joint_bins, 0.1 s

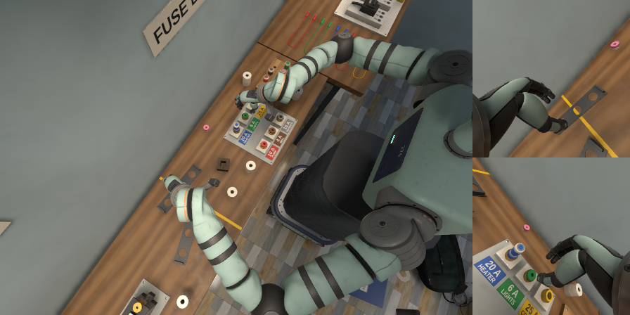R joints 72 26 -58 95 67 -105 101, 540 10 116, 1 -1 -100, 99 11 1, 31, tips 12 17 105, 18 61 105, 3 61 105. L joints 43 69 -25 95 85 -78 44, 570 375 149, 0 -1 -100, -99 10 0, 45, tips 12 -11 104, 18 -69 105, 3 -68 105. Torso joints 249. Base. Camera 370 397 860, 14 -27 -95, -86 -51 2

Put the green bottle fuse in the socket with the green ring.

122 142 132 139 130 131 122 98 128 128 128 128 128 128 128 128 128 128 128 128 128 128 128 128 146 128 128 128 128 128 128 128 128 128 128 128 128 128
